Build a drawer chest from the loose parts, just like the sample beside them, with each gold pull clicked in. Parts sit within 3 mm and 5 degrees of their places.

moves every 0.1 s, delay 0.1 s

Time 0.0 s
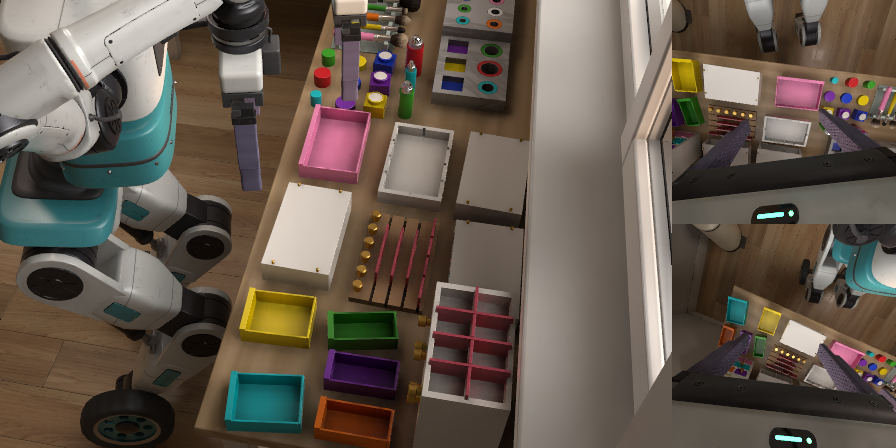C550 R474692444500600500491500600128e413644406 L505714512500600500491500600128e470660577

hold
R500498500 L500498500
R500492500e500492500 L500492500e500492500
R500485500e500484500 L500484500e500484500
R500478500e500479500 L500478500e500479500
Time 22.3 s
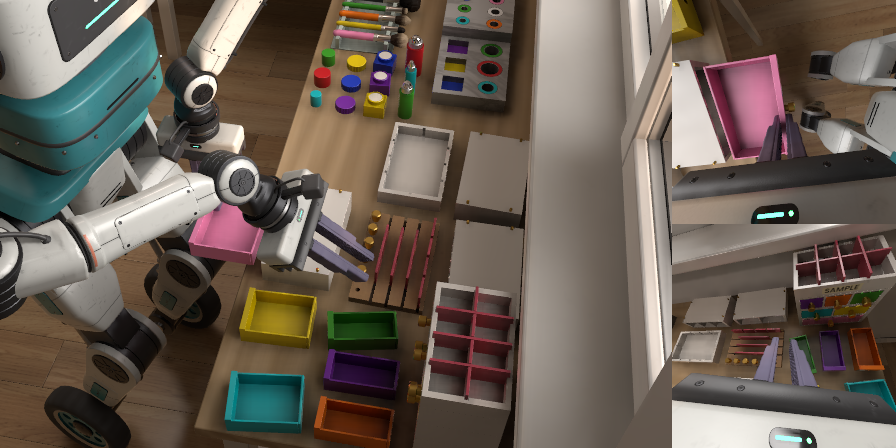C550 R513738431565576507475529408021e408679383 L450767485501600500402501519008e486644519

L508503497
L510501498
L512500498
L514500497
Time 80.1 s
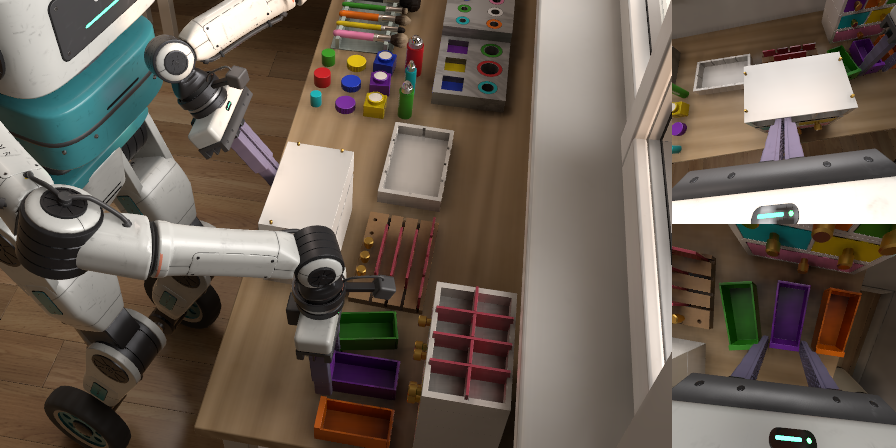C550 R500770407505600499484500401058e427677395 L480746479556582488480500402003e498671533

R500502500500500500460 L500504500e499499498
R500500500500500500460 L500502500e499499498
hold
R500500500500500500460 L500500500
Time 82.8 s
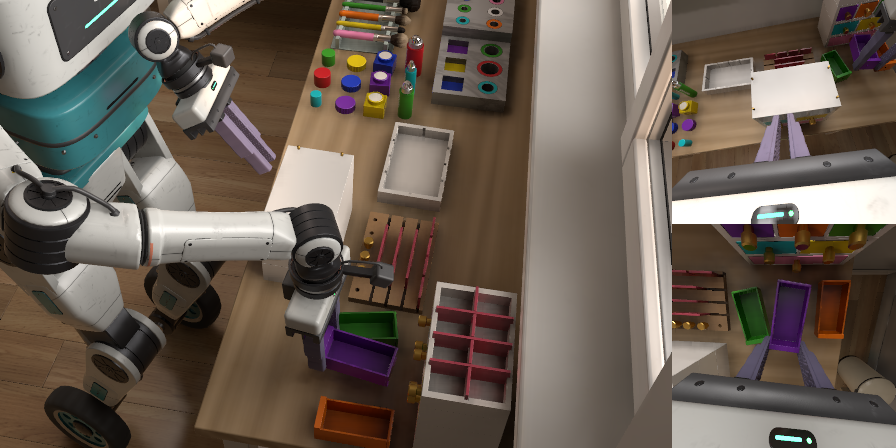C550 R498757412503600506461507408050e424671393 L477733479553584489480499402013e497657533

R491477521509527504500 L539473484503500512500
R492477521509527505500 L545481481503500513500
R492477520509526506500 L550496480503500514500
R492477520508526507500 L551511481503501514500
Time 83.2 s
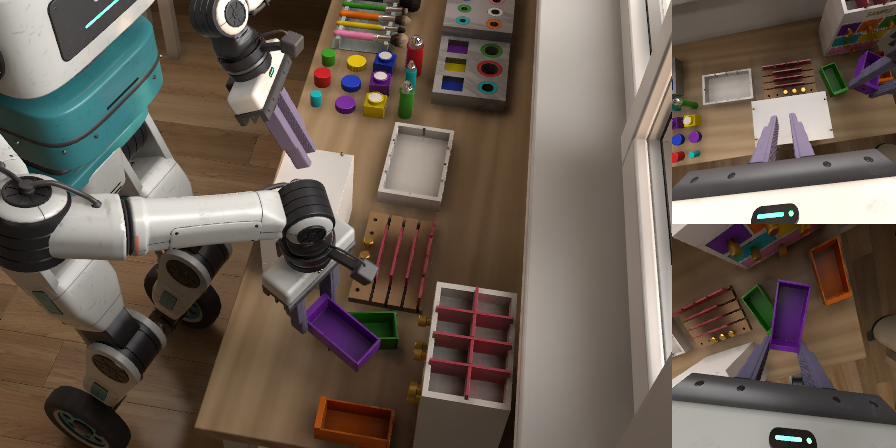C550 R494747421501598518427513433050e421667390 L496726471536593493480500402021e500656545

R492477520508526508500 L551521483503501513500
R492478521508525508500 L543531486503501513500
R491478520508525509500 L529543491503501513500
R492478519507524509500 L516551497502501512500
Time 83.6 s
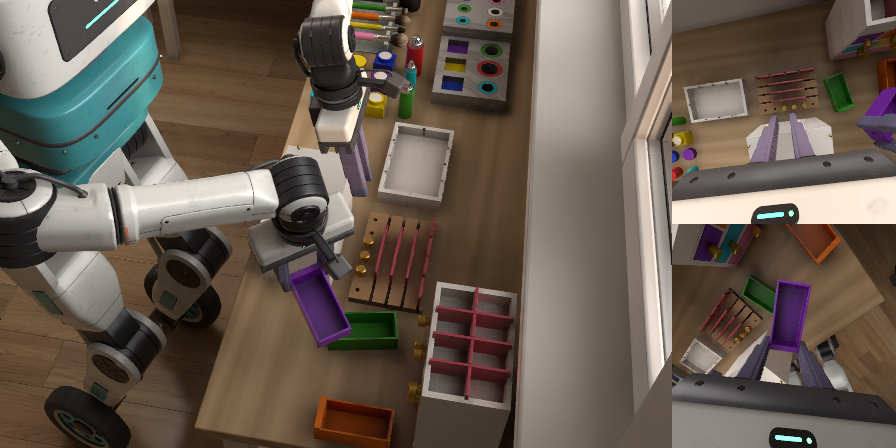C550 R490737430499596529406509467050e419663389 L515738465514599497480500402021e501666542

R493479518507521509500 L505554501502500511500
R494484514505516507500 L499546503502500509500
R496492508503510504500 L498530502501501505500
R499496503502505502500 L499514501500501502500
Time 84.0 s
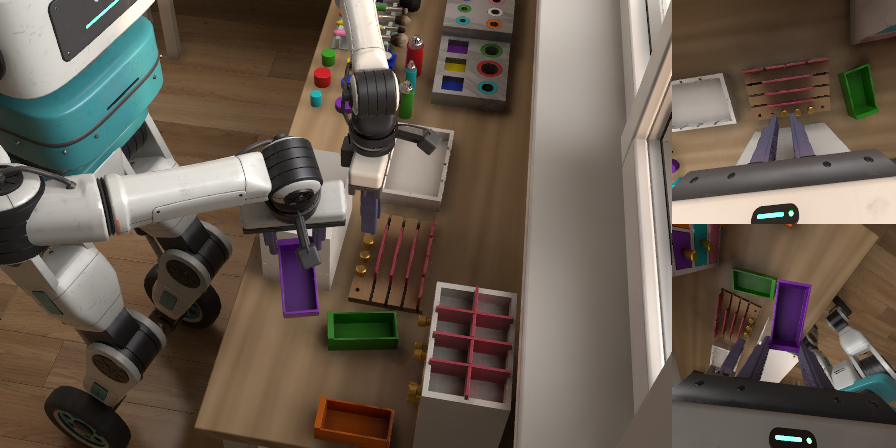C550 R488730436497593537400501491050e418661388 L516757466501600500479500402021e500677539

R500498501
hold
L500500500
hold
hold
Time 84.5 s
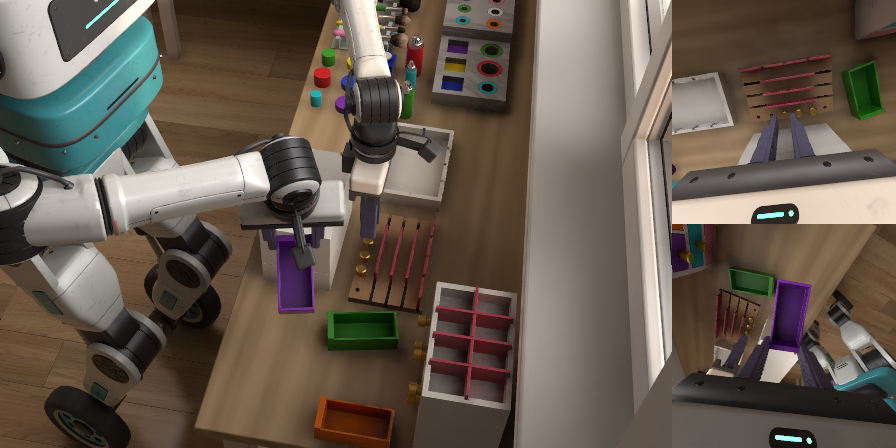C550 R488730436497593538400500493050e418661388 L516758466500600499479499402021e500678539

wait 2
L500501500
L500503500
L500508500501499500500
L499512499
L499514499
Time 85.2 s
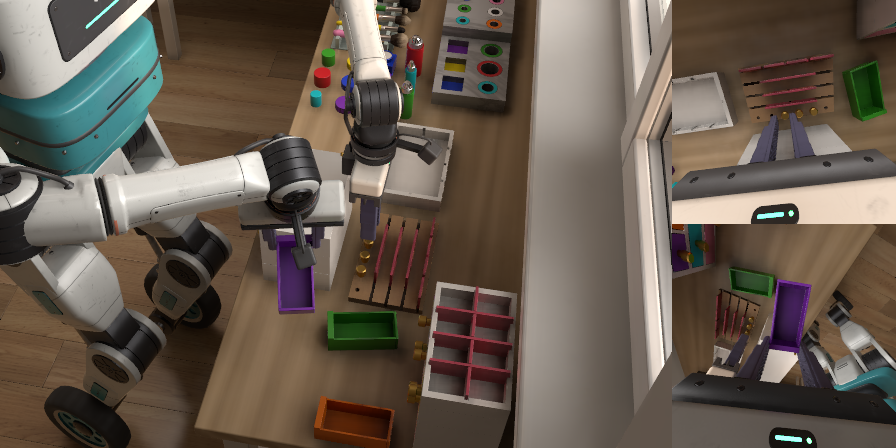C550 R488730436497593538400500493050e418661388 L516760466500600500480500402021e499680538

L500514500
L500512501
L500510500
L500507500
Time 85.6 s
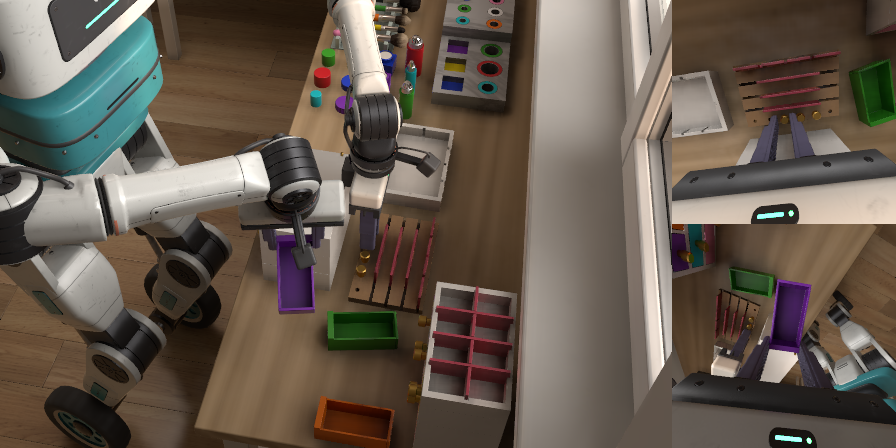C550 R488730436497593538400500493050e418661388 L516766466500600500480500402021e498682537

hold
hold
L500500500500500500479
hold
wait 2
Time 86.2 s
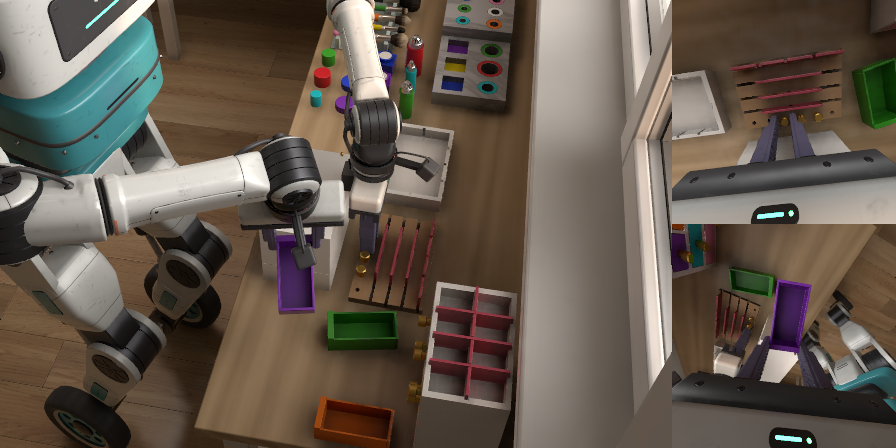C550 R488730436497593538400500493050e418661388 L516767466500600500480500402021e498683537

hold
hold
hold
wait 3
L500498500
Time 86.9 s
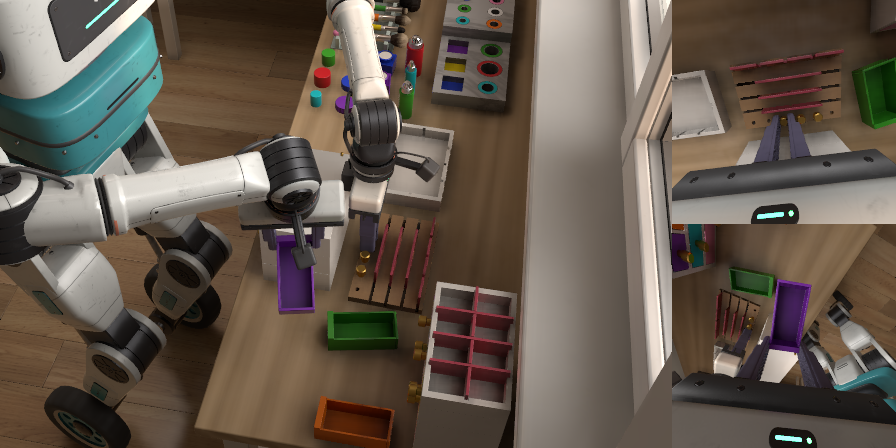C550 R488730436497593538400500493050e418661388 L516767466500600500480500402014e498683537

L500495500
L500488500499500500500
L500480499498499500500
L499473496494498500500
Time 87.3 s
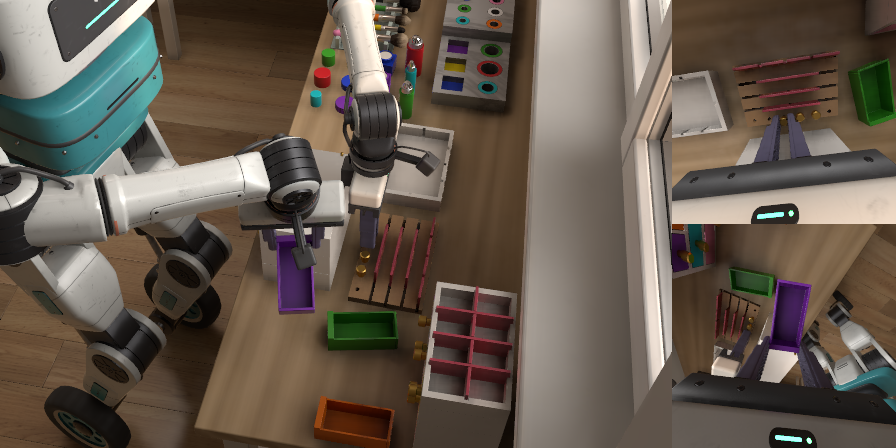C550 R488730436497593538400500493050e418661388 L516762466500600499480499402014e499680539

L497468491489497500500
L495464486482496500500
L493460483476495500500e508490540
Re501496501 L490459482473494501500
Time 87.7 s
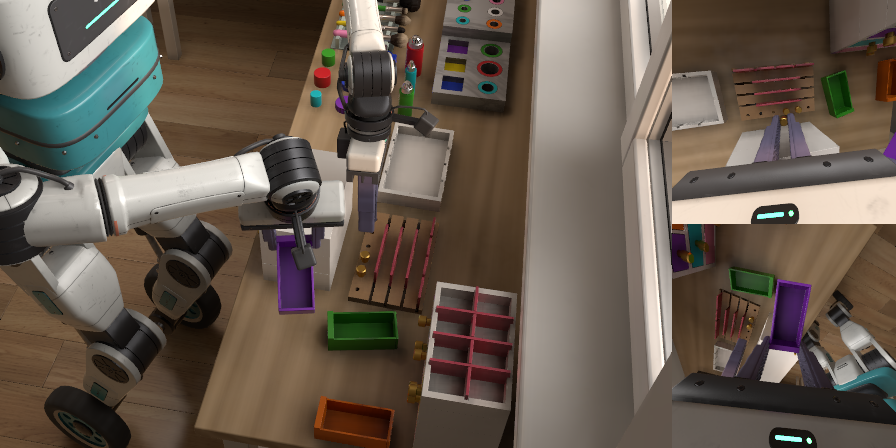C550 R488730436497593538400500493050e418661388 L514747460502596474486474404014e502675552

L486459482472494502500
L480464485473494502500
L473469488473495502500
L467473489473495503500
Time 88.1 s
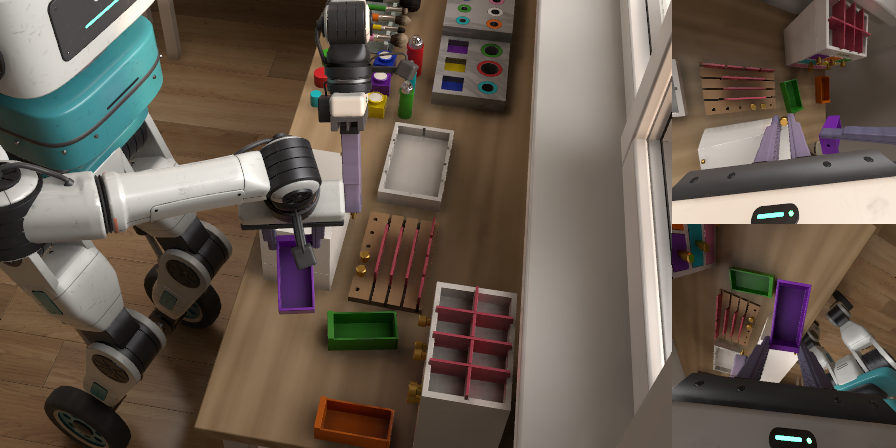C550 R488730436497593538400500493050e418660389 L505731454505578437495438422014e502678571

L464476490473496504500
L464483489475497504500
L467490487478497503500
L477497484484498502500
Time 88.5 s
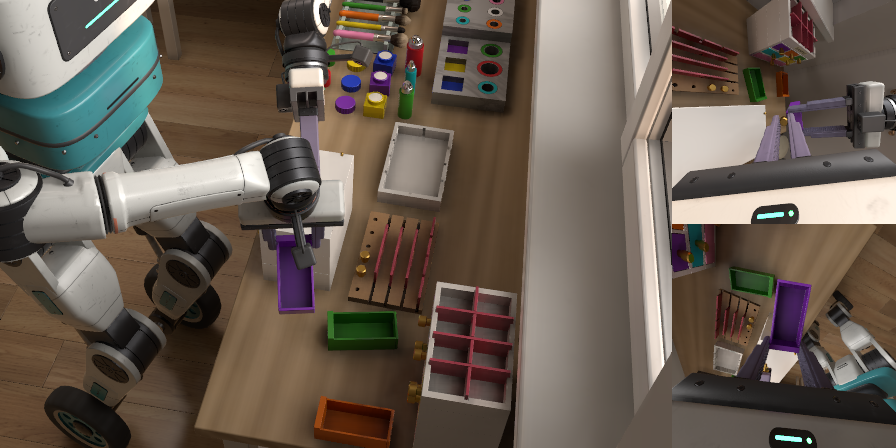C550 R488730436497593538400500493050e418660389 L490723449507550414502413450014e497691581

L488502483491499501500
R500500500 L496503487496500501500
L499503493
L500502497
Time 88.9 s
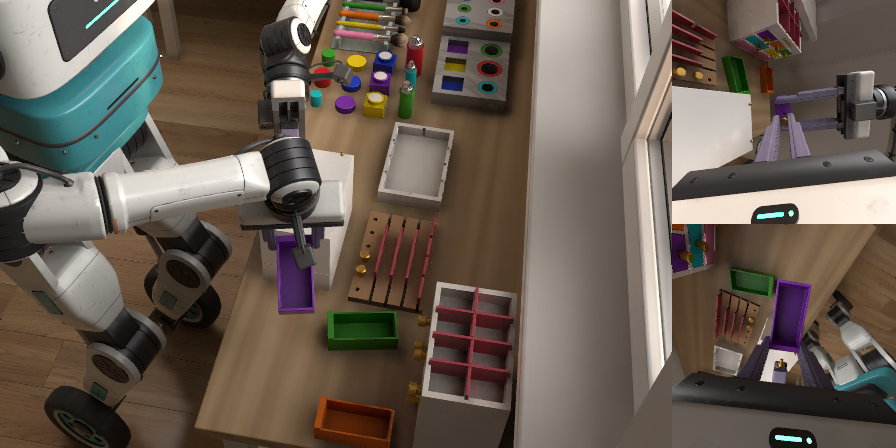C550 R488730436497593538400500493050e418660389 L487723443506542410504409458014e495699578

hold
hold
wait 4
L500501499
L501501497
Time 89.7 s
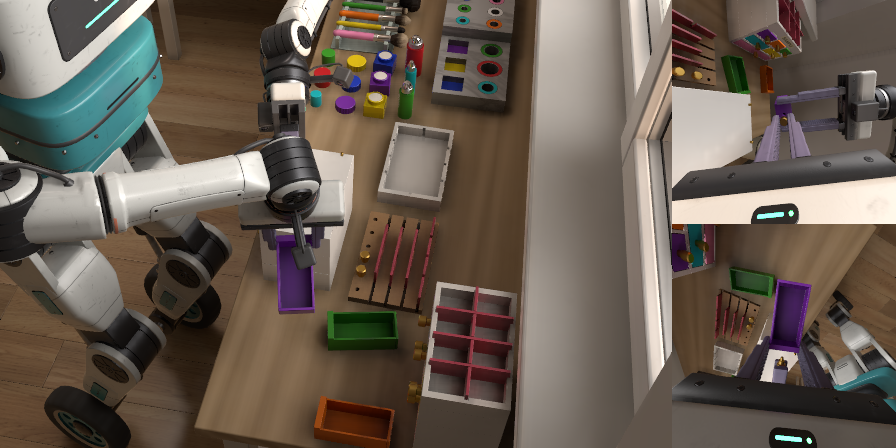C550 R488730436497593538400500493050e418660389 L487724443507542410503409458014e495699578

L501502494501501500500
L500503492
L500504492501501501500
L500504493
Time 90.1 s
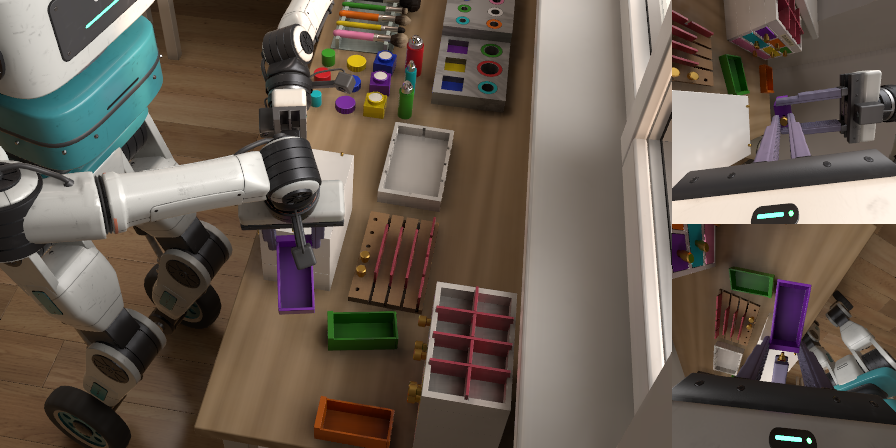C550 R487730436497593538400500493050e418660389 L487725440505544410503410457014e496699574

L500503493e502499492
L500503493
L501503493
L500503494
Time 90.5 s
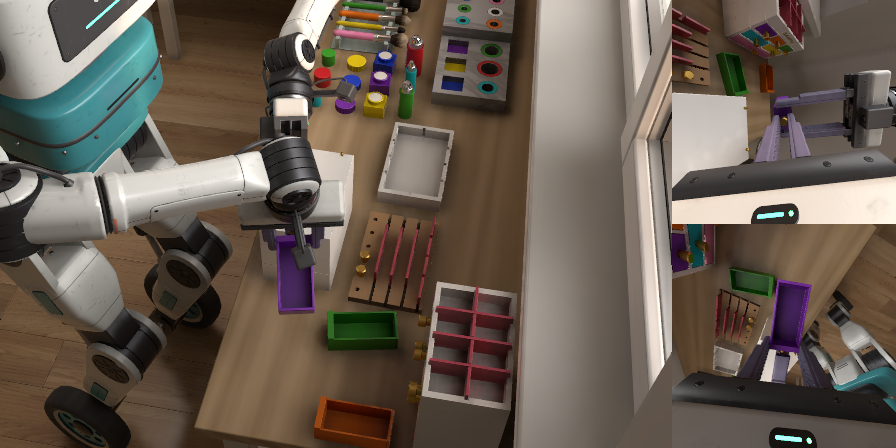C550 R488730436497593537400500493050e418660389 L487726437505544410504410456014e496699571

L500503495
L500502496
hold
L500500499
L500499502
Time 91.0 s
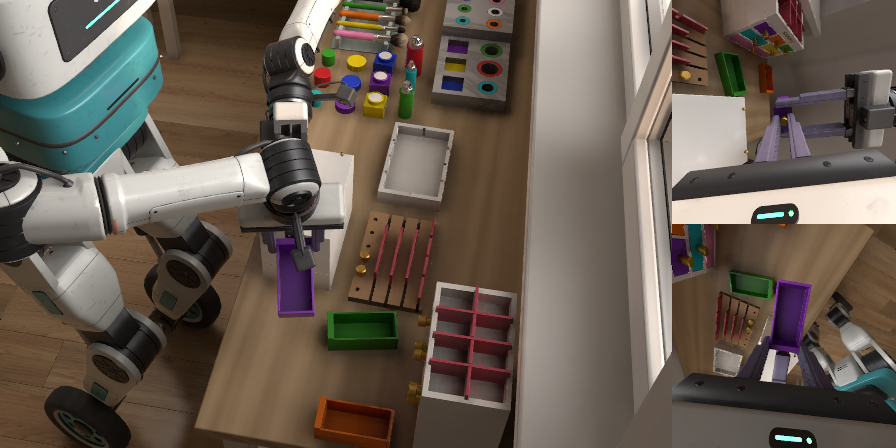C550 R488730435497593537400500493050e418660388 L487727436505543410504410457014e496700571

L500499504
L500499503
L500499502
hold
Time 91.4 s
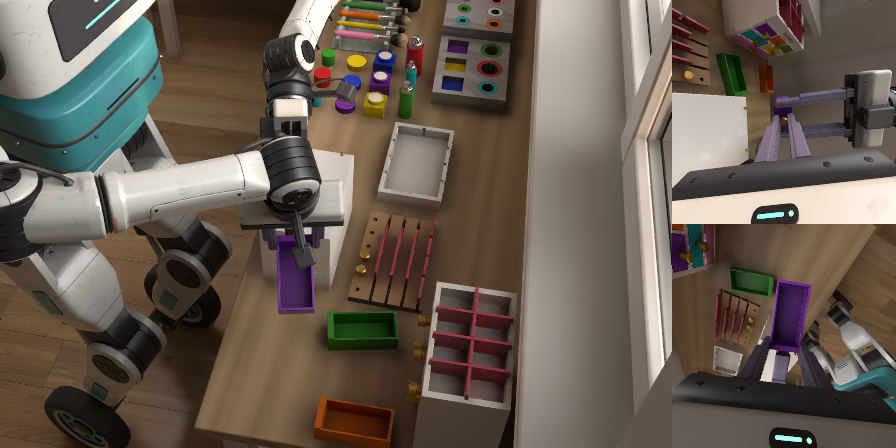C550 R488730436497593538400500493050e418660389 L487726437505544410504410456014e496699572

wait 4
L500499501500500500510
hold
hold
hold
L500500500
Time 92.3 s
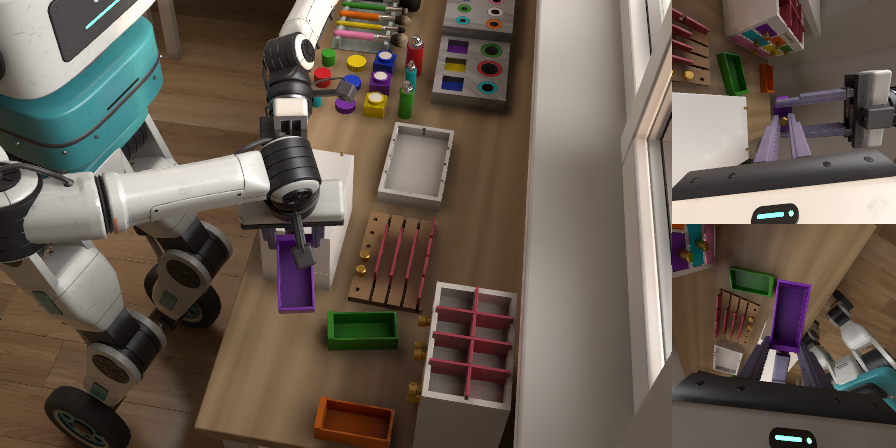C550 R488730436497593538400500493050e418660389 L487726437505544410504410456024e496699572

hold
L500500501
L500498504
L500496509
L500493515
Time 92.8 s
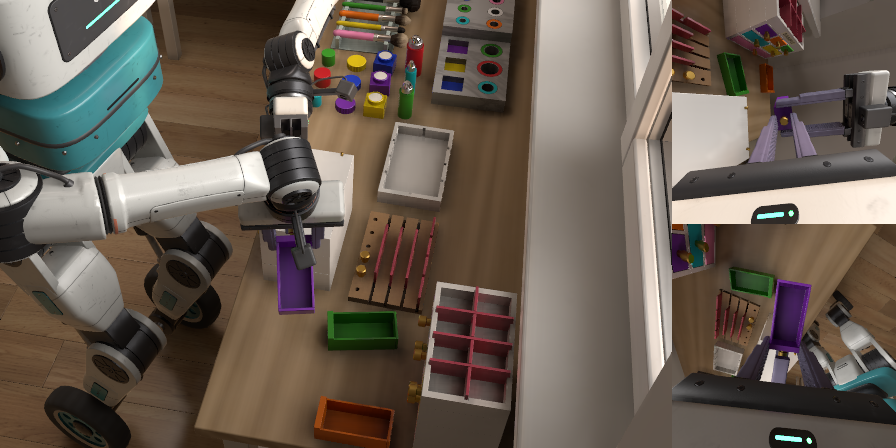C550 R488730436497593538400500493050e418660389 L487725439505544410504410456024e496699574

R498499502499499500500 L505495521504500499497e503481517
R494499505499497499500 L514502525510501498500
R486498511498492496500 L526510531518503497500
R475496519496486494500 L538517540527504497500
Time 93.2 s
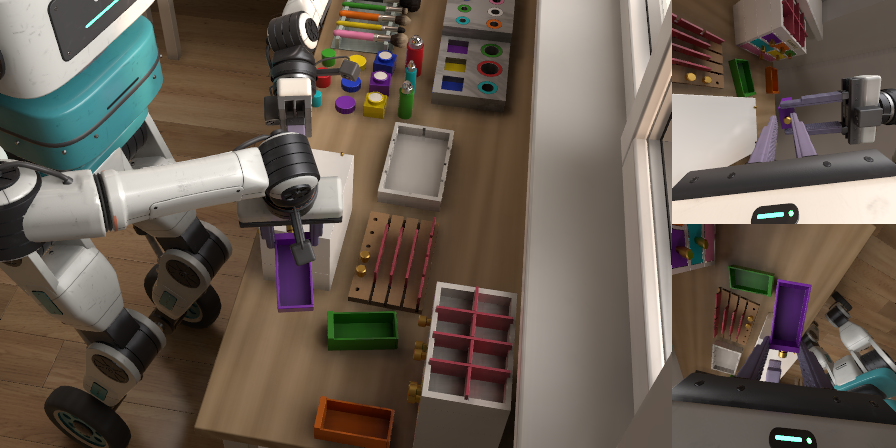C550 R486729438497593536401501489050e416659387 L491725448505553415501415447024e498687581

R465493527494482493500 L545519547532505496500
R459493532493478492500 L546519551534506496500
R456493533493476492500 L544521551534507498500
R457494533494477494500 L542525548533507499500
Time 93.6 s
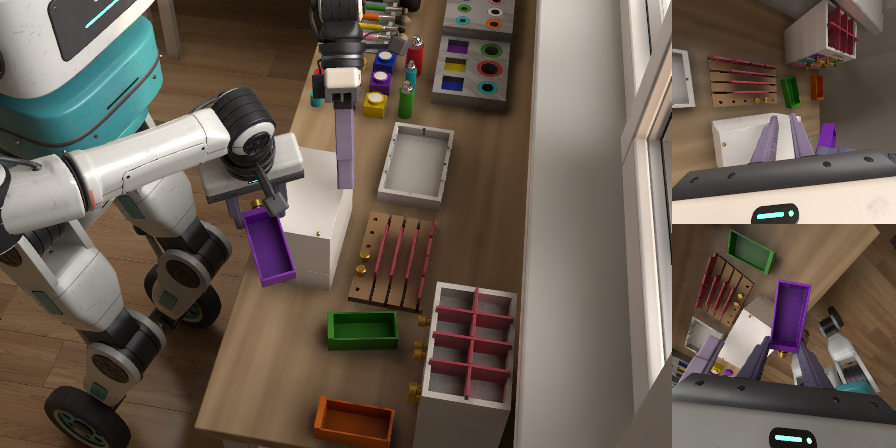C550 R470727450500596527409511460050e411654385 L511733469503585447492448415021e501673578

R460498535494477495500 L539529545532507499500e506488468
R464505538493476495500 L537531542530507499500e505493463
R469511540493476495500 L529526534524506499500e504499467
R474517542493476496500e536491530 L518517522516503499500e501501478
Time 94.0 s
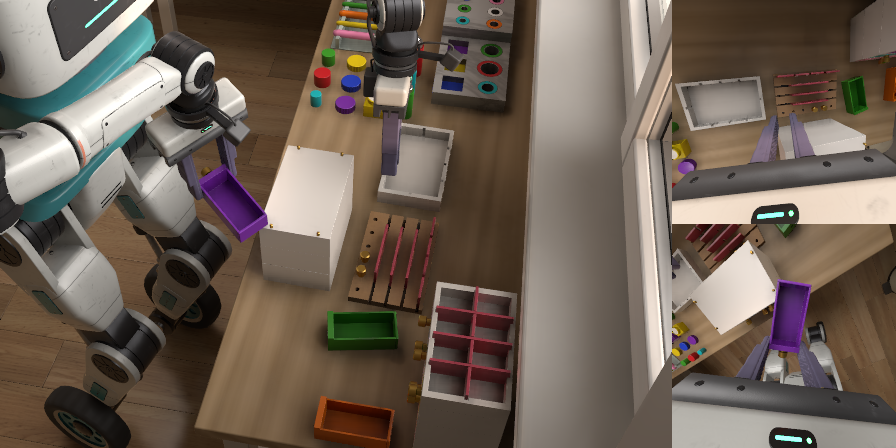C550 R453727465501599516430512430050e417650391 L527745488500599489482489402021e503670565

R482521542493476496500 L509508510508501499500
R491525541492476497500 L503503503
R503527537493477497500
R515527531494479498500 L500501500
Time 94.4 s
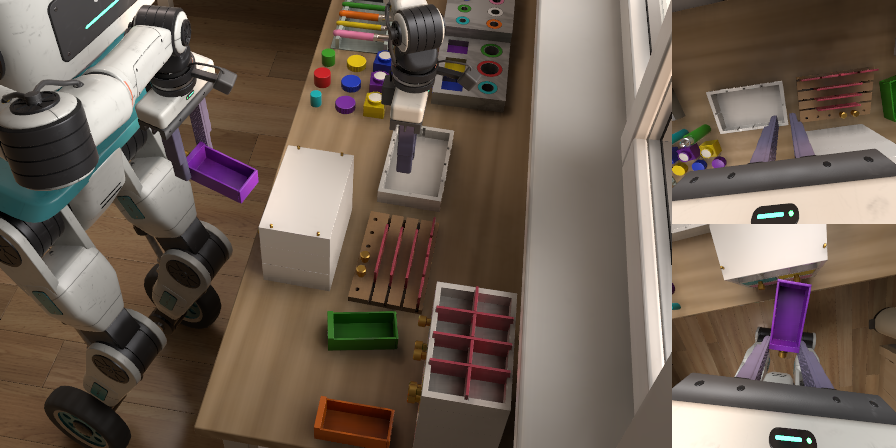C550 R446737483503600505460505408050e436650411 L530748493500600500480500402021e503670562

R517522523495484499500
R513514514497490499500
R506507506499495499500
R502502501
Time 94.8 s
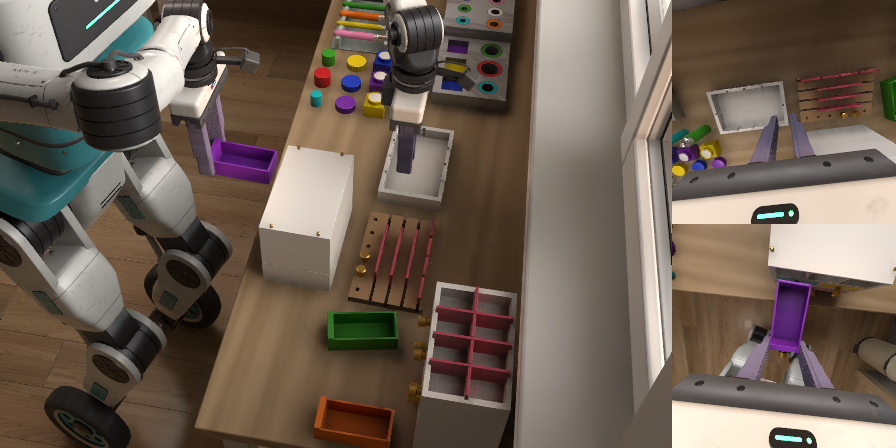C550 R452746492504600499481500402050e443654422 L530748493500600500480500402021e503670562

hold
hold
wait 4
R501500500
R503501500
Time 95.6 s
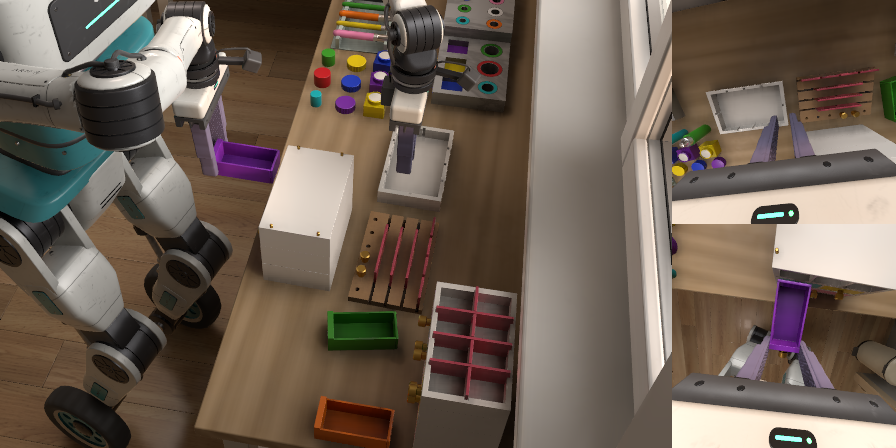C550 R452746492504600499481500402050e443654422 L530748493500600500480500402021e503670562

R506502499500500499500
R508502498
R510501498
R513500497
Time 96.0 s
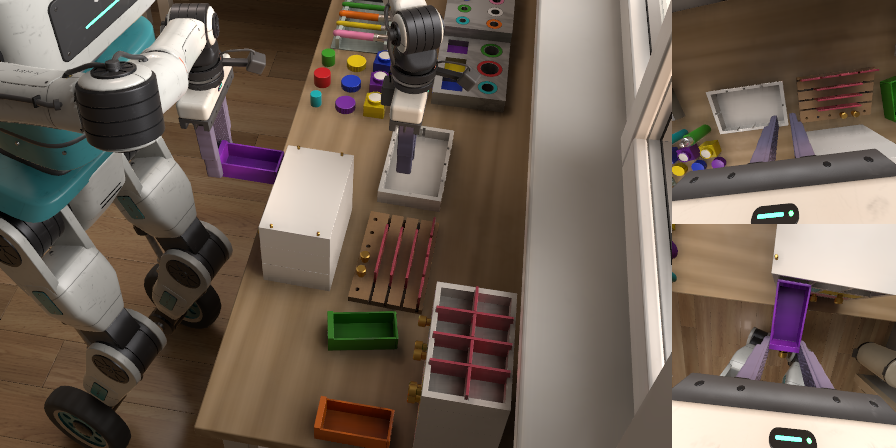C550 R455747491505600499481500402050e443654421 L530748493500600500480500402021e503670562

R517500496500501500500
R520500496
R523500495
R525500494
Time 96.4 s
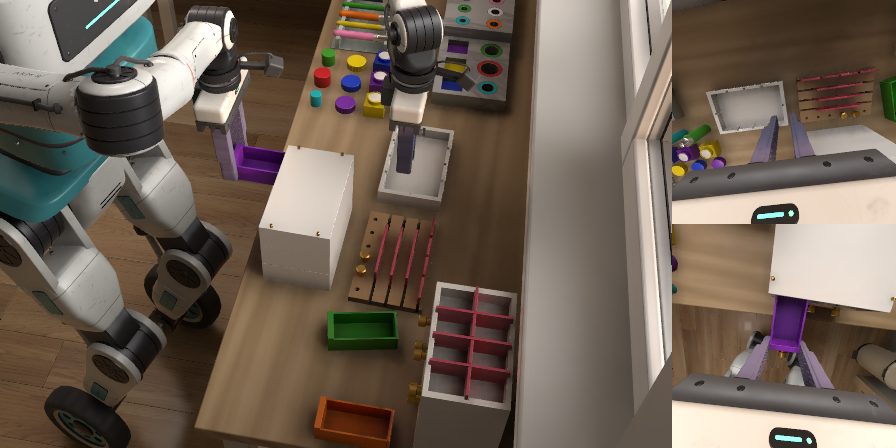C550 R463747490504600499480500402050e443656421 L530748493500600500480500402021e503670562

R525500494
R524501495
R520501496
R514501497
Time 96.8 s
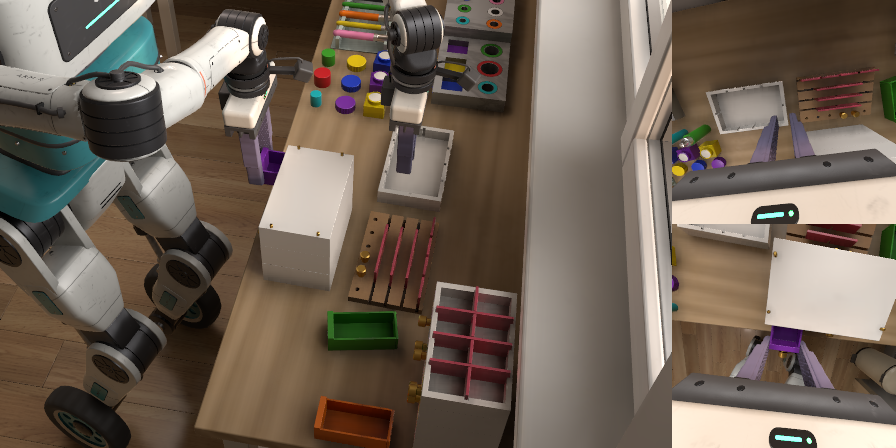C550 R474747488504600499480500402050e444658421 L530748493500600500480500402021e503670562

R508500498
R504500499
hold
hold
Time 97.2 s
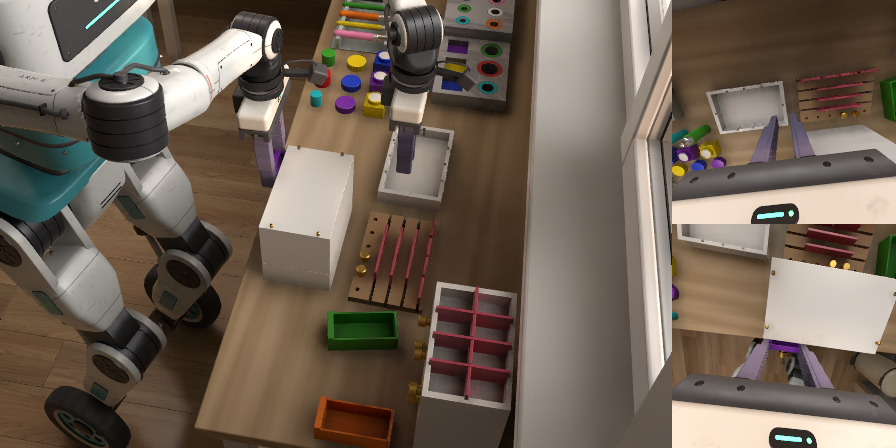C550 R477747487505600499480500402050e444658422 L530748493500600500480500402021e503670562

hold
hold
hold
R500500500500500500510
R500500500500500500508
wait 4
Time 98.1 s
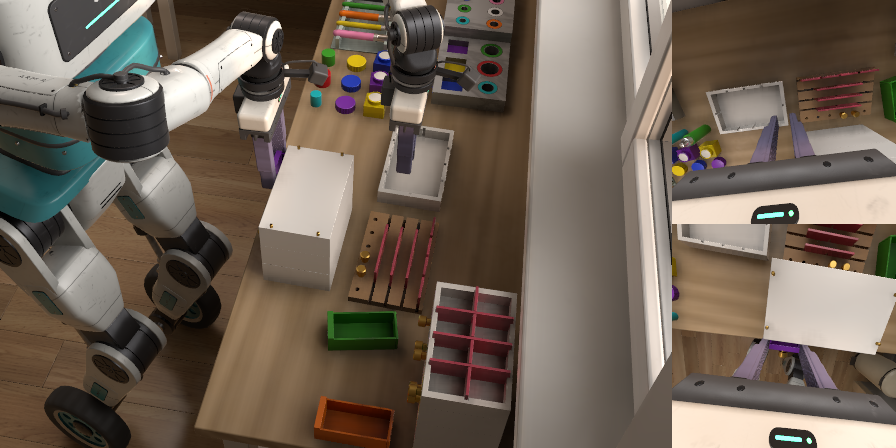C550 R477747487505600499480500402058e444658422 L530748493500600500480500402021e503670562

R499500500
R497500501
R494499502
R489498502
R489498502
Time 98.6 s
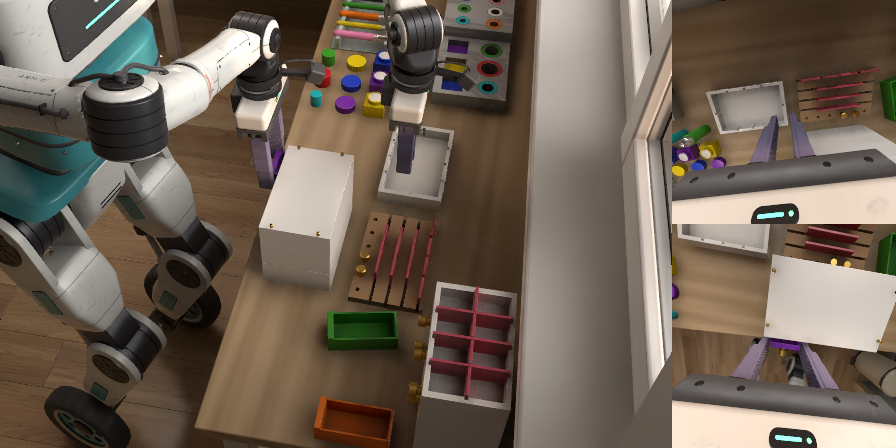C550 R475747487505600499480500402058e444658421 L530748493500600500480500402021e503670562

R492499502
R496500501500501500500
hold
R499500500500500500500
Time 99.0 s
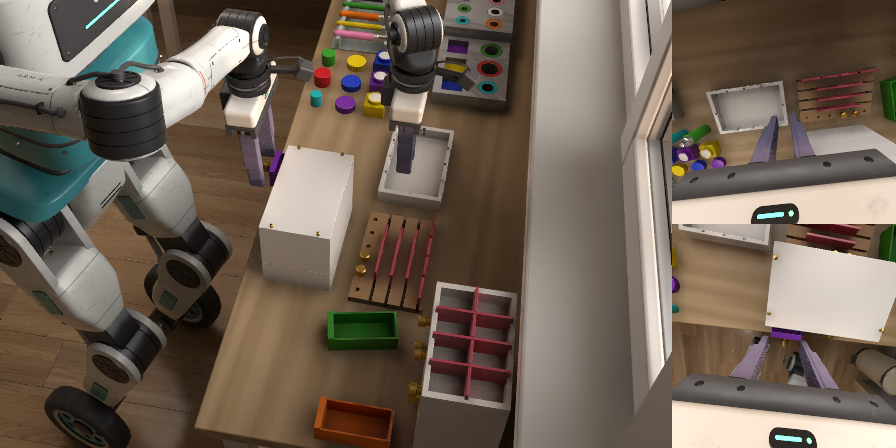C550 R472747488505600499479500402058e443657421 L530748493500600500480500402021e503670562

R500500500500500500467
R500500500
hold
hold
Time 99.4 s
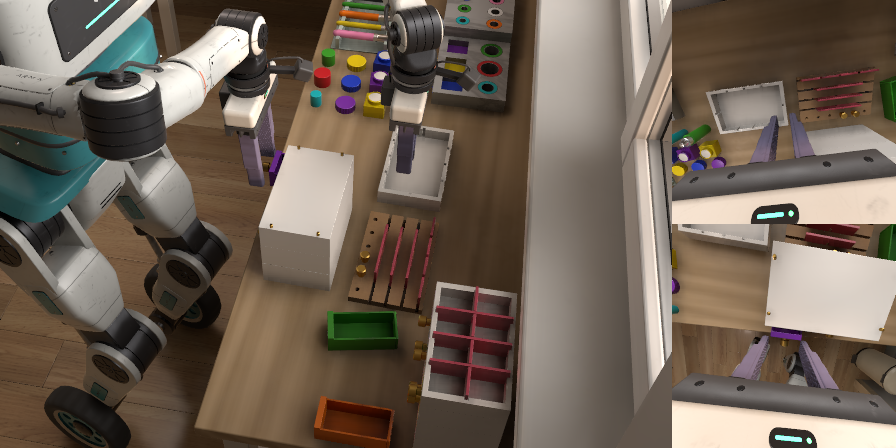C550 R472747488505600499479500402058e443657421 L530748493500600500480500402021e503670562

hold
hold
hold
hold
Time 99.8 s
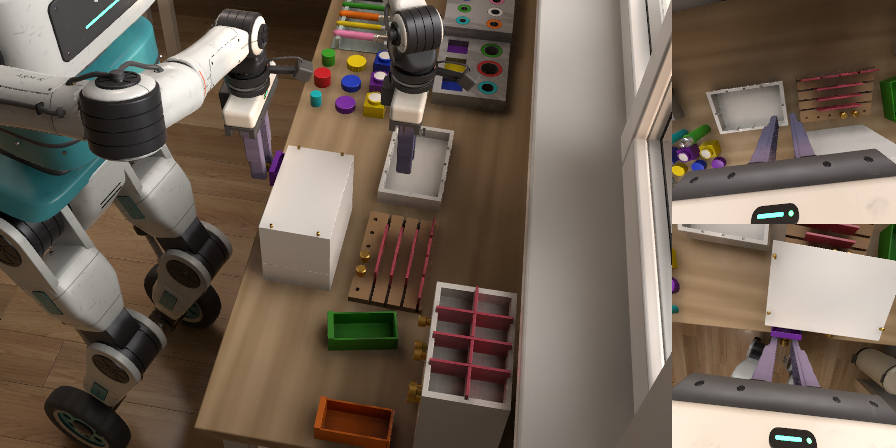C550 R472747488505600499479500402025e443657421 L530748493500600500480500402021e503670562

hold
R501500500
R504500500
R508500499
R511500497
R511500497
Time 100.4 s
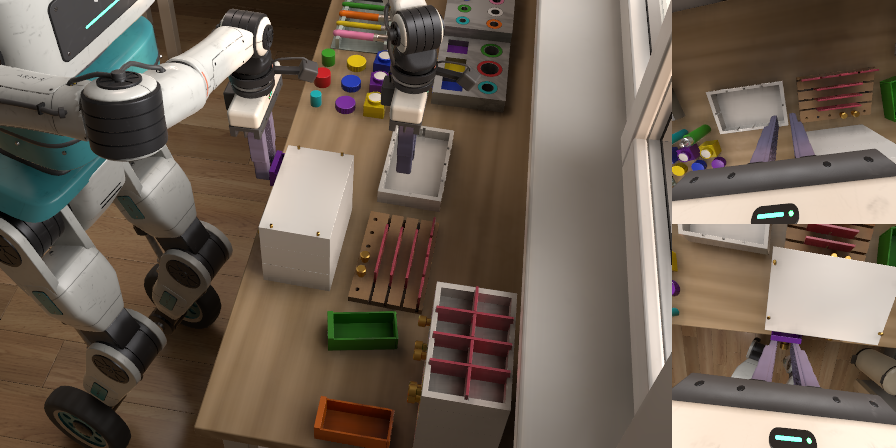C550 R475747487505600499479500402025e444658421 L530748493500600500480500402021e503670562

R510500498
R506500499
R503500500
hold
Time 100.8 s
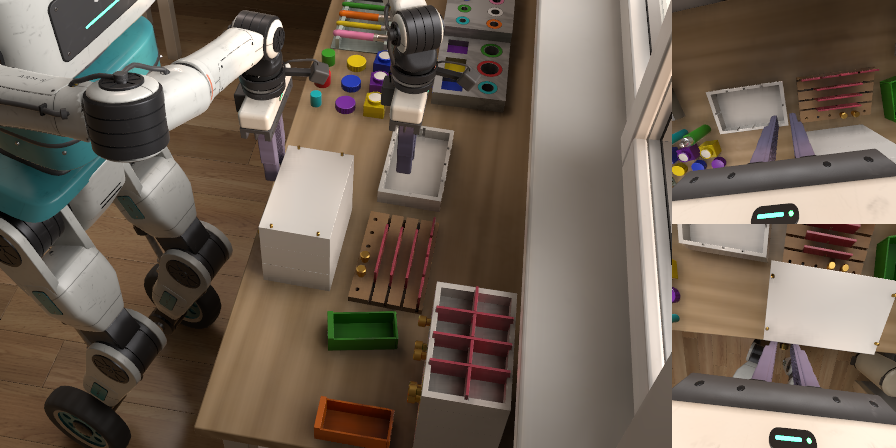C550 R477747487505600499479500402025e444658422 L530748493500600500480500402021e503670562

hold
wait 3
R498499500
R495499501
R490498502e499493500
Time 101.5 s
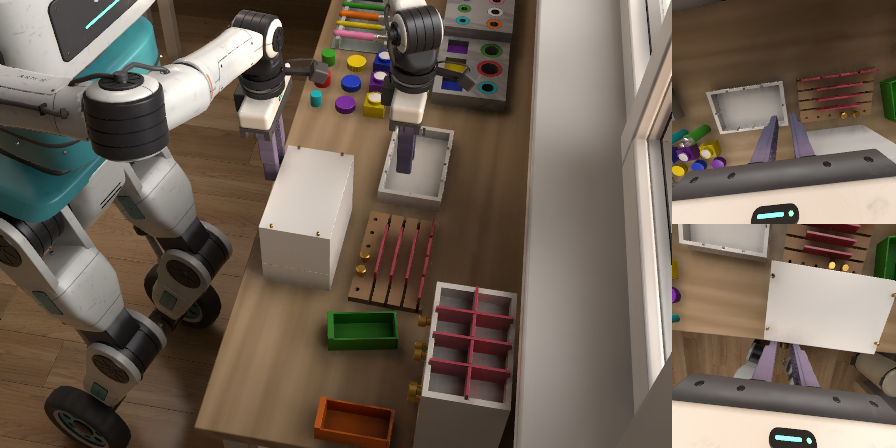C550 R476746487505600499479500402025e444658422 L530748493500600500480500402021e503670562

R486497502
R487494498
R490490490 L499501499
R491481476 L498502496
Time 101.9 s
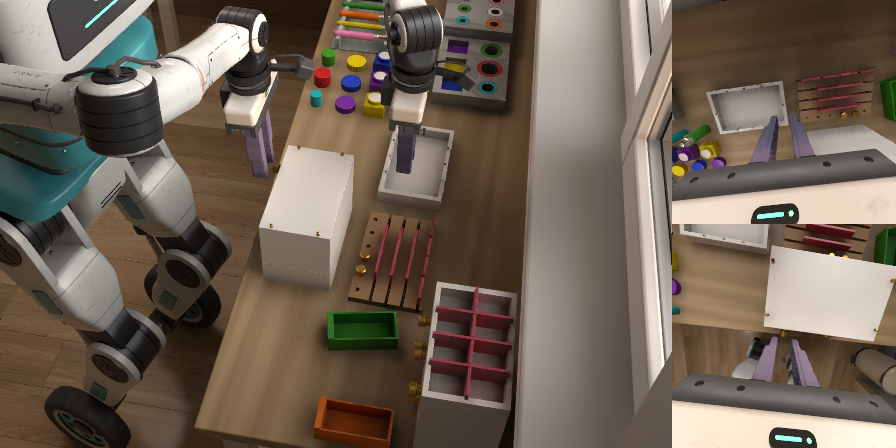C550 R471744486505600499479500402025e442654419 L530748493500600499480500402021e503670562

R490474462500499500540 L495503490
R494477452500499500540 L488506477
R501485445500499501540 L482510465
R507495441500500501527 L478514455
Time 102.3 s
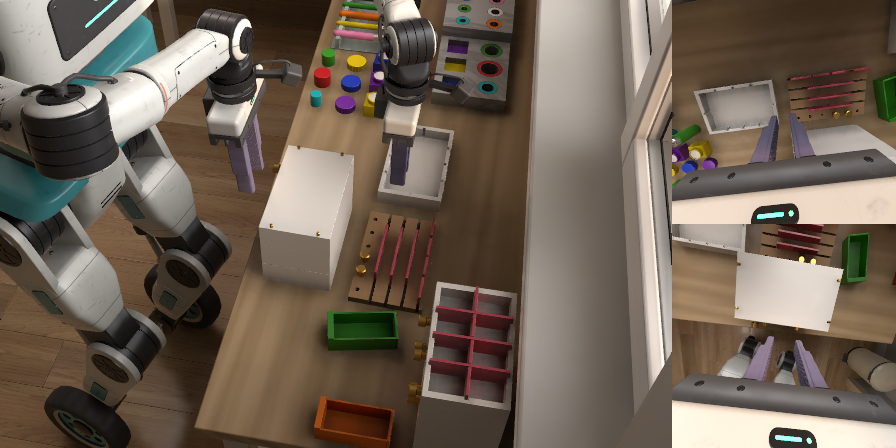C550 R470734466506600500481501402060e430650402 L526751483500600500480500402021e503672554

R511501439 L475516450
R513504436499499500500 L476515452500501500500
R514505435 L480512459
R515508437 L486508473
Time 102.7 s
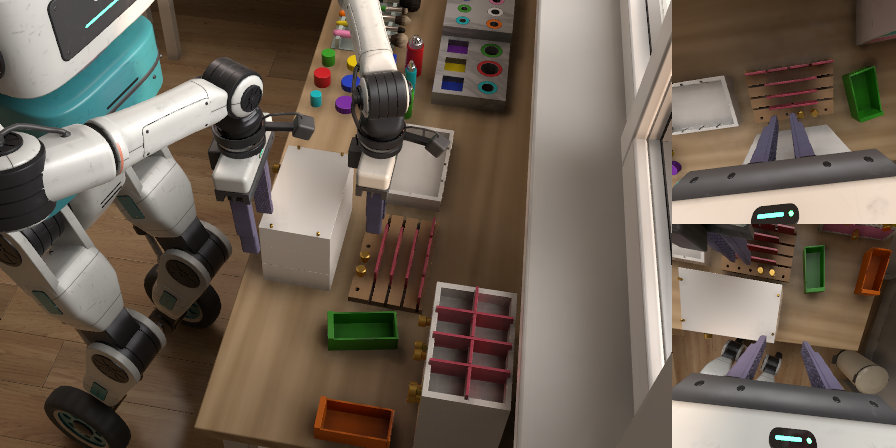C550 R475735438506600500481501402066e417654389 L516757463500600500479500402021e498676535

R517512439e484509488 L493504485
R520518442e494512494 L498501494
R523524444499499500500e500517497
R524529446e507520501 L500500500
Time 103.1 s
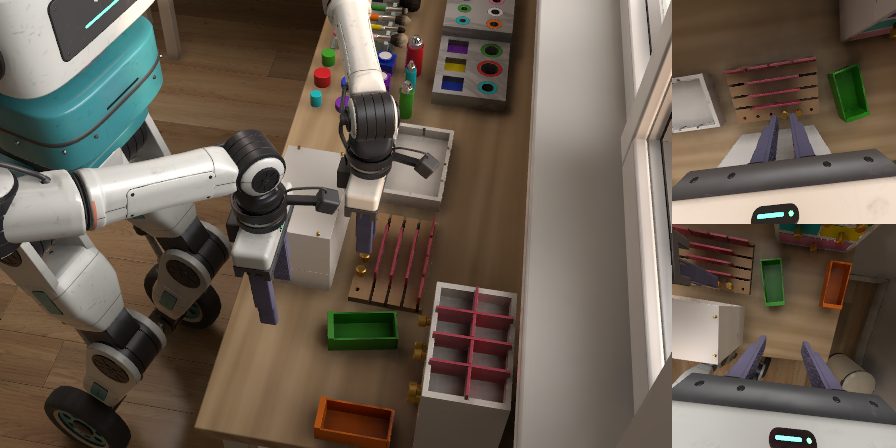C550 R484743413505600500482500402066e413660385 L514758459500600500479500402021e497677531

R525529448e510520504
R524528453e513519507
R521525458
R515517472499499499500
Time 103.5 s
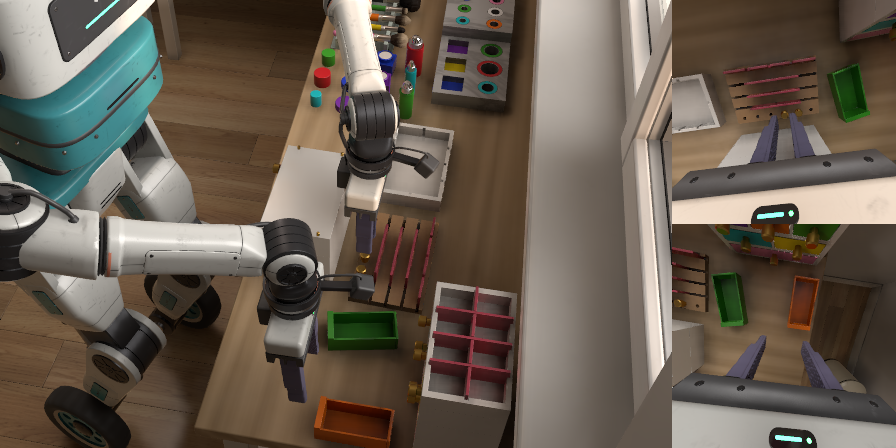C550 R494755391504600500482500402066e418668388 L514758459500600500479500402021e497677531

R509508486
R505502496
hold
hold
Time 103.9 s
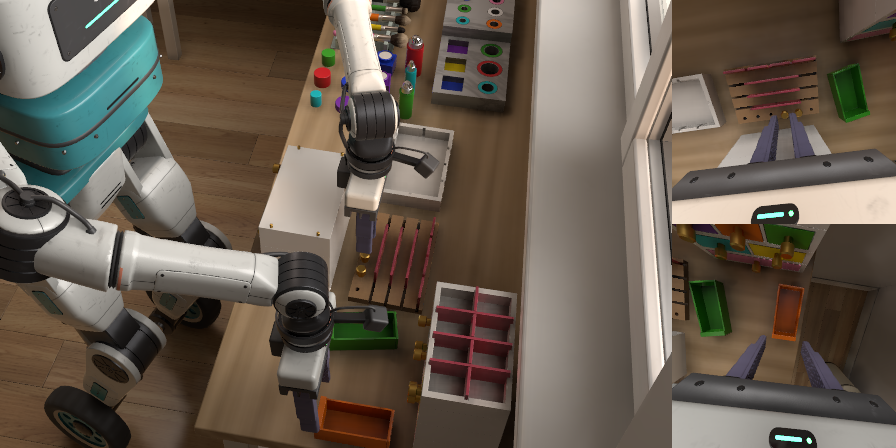C550 R496757387505600499483500401066e420671390 L514758459500600500479500402021e497677531

hold
R500500500
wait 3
R501502500 L500501500
R501504500 L500503500
